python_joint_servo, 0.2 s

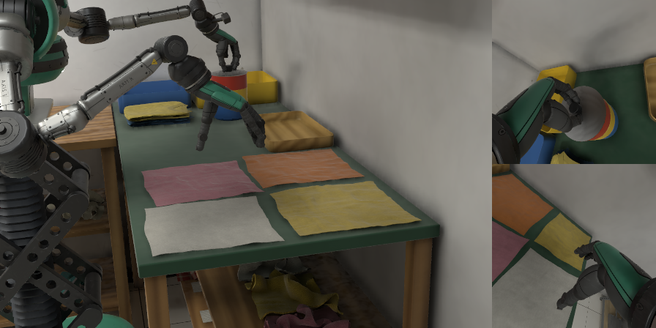R joints -1 47 16 124 45 -82 15, 441 -362 170, 0 0 -100, 100 0 0, 96, tips 15 -12 123, 21 106 124, 4 106 125, -13 107 122, -28 104 102. L joints 56 59 -41 72 44 -68 43, 604 515 170, 2 -1 -100, -81 -59 0, 23, tips 14 -28 124, 24 -65 125, 6 -67 125, -10 -43 56, -22 -42 51. Torso joints 283. Base. Camera 227 -1599 533, 19 93 -31, 98 -21 -4
right.servo_j([-0.010, 0.812, 0.274, 2.162, 0.782, -1.434, 0.255])
right.gripper.move(0.096)
right.move_thumb(0.015, -0.012, 0.123)
right.move_index(0.021, 0.106, 0.124)
right.move_middle(0.004, 0.106, 0.125)
right.move_ring(-0.013, 0.107, 0.122)
right.move_little(-0.028, 0.104, 0.102)
left.servo_j([0.982, 1.025, -0.720, 1.253, 0.763, -1.185, 0.754])
left.gripper.move(0.023)
left.move_thumb(0.014, -0.028, 0.124)
left.move_index(0.024, -0.065, 0.125)
left.move_middle(0.006, -0.067, 0.125)
left.move_ring(-0.010, -0.043, 0.056)
left.move_little(-0.022, -0.042, 0.051)
torso.move(0.283)
base.move(0.000, 0.000, 0.000)

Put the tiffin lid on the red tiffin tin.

left.servo_j([0.982, 1.024, -0.720, 1.252, 0.763, -1.184, 0.754])
left.gripper.move(0.042)
left.move_thumb(0.014, -0.018, 0.124)
left.move_index(0.024, -0.075, 0.125)
left.move_middle(0.006, -0.078, 0.125)
left.move_ring(-0.010, -0.042, 0.060)
left.move_little(-0.021, -0.039, 0.055)
